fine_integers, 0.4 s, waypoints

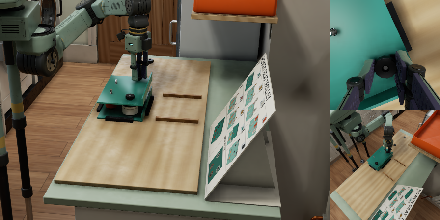R 567 26 98, 0 0 -100, 56 83 0, 27. Base. Camera 617 -1782 796, 2 91 -42, 100 -2 2
56748,2612,9769,-9240,-30022,6,2728,0,0,0

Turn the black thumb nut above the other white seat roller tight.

56705,2685,9769,-4728,-31063,9,3747,-6,-1,1
